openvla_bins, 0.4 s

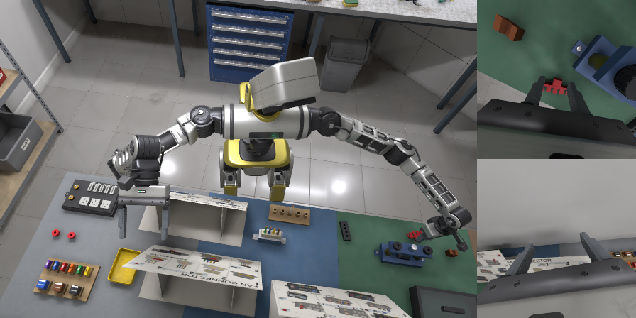R -229 181 759, -3 100 3, -100 -3 -1, 89. L 734 312 1234, -3 54 84, -98 16 -14, 44. Base. Camera 1229, 3 -55 -84

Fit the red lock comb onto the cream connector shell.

128 128 128 128 128 128 206 123 135 149 127 127 126 102 128 128 128
